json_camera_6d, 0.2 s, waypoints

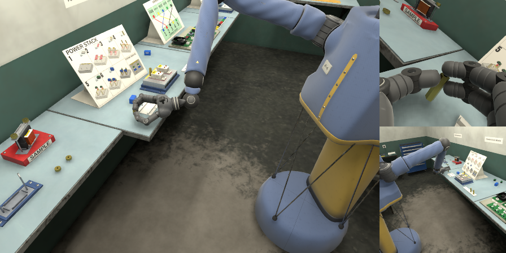R -253 -68 1188, -98 19 -1, -18 -91 36, 2, tips 0 -15 159, 15 8 159, -15 12 160. Base. Camera 1579, 3 -77 -63
{"arm": {"position": [-0.253, -0.068, 1.188], "rotation": [-0.059, -0.359, -0.931, -0.180, -0.914, 0.364], "gripper": 0.002, "thumb": [0.000, -0.015, 0.159], "index": [0.015, 0.008, 0.159], "middle": [-0.015, 0.012, 0.160]}, "base": [0.000, 0.000, 0.000]}

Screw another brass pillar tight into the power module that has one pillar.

{"arm": {"position": [-0.252, -0.067, 1.189], "rotation": [-0.057, -0.360, -0.931, -0.178, -0.914, 0.365], "gripper": 0.000, "thumb": [0.000, -0.012, 0.157], "index": [0.015, 0.009, 0.159], "middle": [-0.015, 0.008, 0.158]}, "base": [0.000, 0.000, 0.000]}
